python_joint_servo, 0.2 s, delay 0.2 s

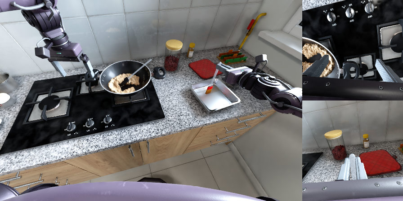R joints 96 81 -116 106 7 -2 -90, 641 -305 178, 89 39 -22, 39 -92 -8, 12. L joints 139 43 -135 88 -84 33 123, 514 329 213, 0 0 -100, 0 100 0, 110. Torso joints 748. Base. Camera 130 4 542, 62 3 -79, 5 -100 0
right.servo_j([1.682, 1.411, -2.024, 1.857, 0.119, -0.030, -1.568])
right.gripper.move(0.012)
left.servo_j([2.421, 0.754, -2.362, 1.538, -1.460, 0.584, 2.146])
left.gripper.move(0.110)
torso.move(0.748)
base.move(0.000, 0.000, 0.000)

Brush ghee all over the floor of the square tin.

right.servo_j([1.664, 1.436, -2.003, 1.787, 0.106, 0.066, -1.562])
right.gripper.move(0.000)
left.servo_j([2.419, 0.751, -2.362, 1.536, -1.460, 0.585, 2.146])
